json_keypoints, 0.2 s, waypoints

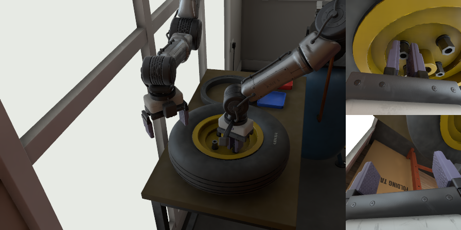R 523 -220 265, 0 0 -100, -70 71 0, 94. L 391 -52 110, 0 0 -100, -34 -94 0, 16. Camera 1198 94 837, -74 -32 -59, -33 94 -10
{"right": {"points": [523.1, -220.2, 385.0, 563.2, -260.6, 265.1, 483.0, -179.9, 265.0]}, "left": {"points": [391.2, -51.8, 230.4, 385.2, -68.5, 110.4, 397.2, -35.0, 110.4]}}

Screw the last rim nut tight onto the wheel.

{"right": {"points": [522.6, -219.8, 384.6, 562.6, -260.2, 264.6, 482.3, -179.6, 264.7]}, "left": {"points": [389.0, -51.4, 230.4, 383.3, -59.6, 110.4, 394.7, -43.2, 110.4]}}
